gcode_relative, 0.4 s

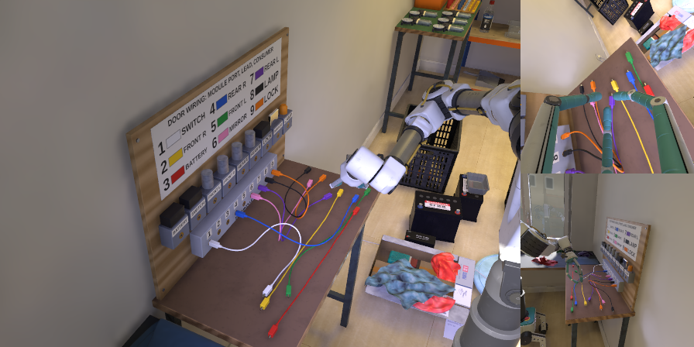R 455 -386 126, 24 -68 -70, -23 66 -72, 23, tips 0 -18 200, 16 9 200, -16 9 199. Base. Camera 269 869 1025, 29 -76 -58, -93 -36 0

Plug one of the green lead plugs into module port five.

G91 G1 X-51.8 Y-58.6 Z-3.7 A0.9 B0.5 C-16.4 S23.7
